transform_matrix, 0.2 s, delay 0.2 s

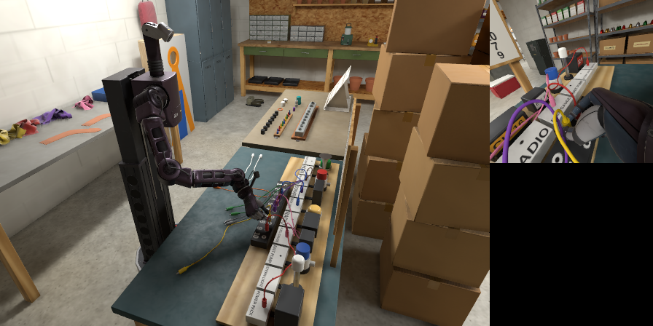R 589 -361 77, 76 4 -64, -1 -100 -6, 4, tips 12 27 105, 13 49 105, 6 38 54, -9 36 48, -18 35 43. Base. Camera 659 -1262 838, -15 85 -50, 99 16 -2
matrix: 0.644 -0.008 0.765 0.589 -0.055 -0.998 0.036 -0.361 0.763 -0.065 -0.643 0.077; gripper: 0.004; thumb: 0.012 0.027 0.105; index: 0.013 0.049 0.105; middle: 0.006 0.038 0.054; ring: -0.009 0.036 0.048; little: -0.018 0.035 0.043
base: 0.000 0.000 0.000

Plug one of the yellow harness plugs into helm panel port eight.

matrix: 0.643 -0.008 0.766 0.588 -0.055 -0.998 0.036 -0.361 0.764 -0.065 -0.642 0.070; gripper: 0.000; thumb: 0.013 0.035 0.102; index: 0.014 0.041 0.103; middle: 0.006 0.038 0.053; ring: -0.009 0.036 0.047
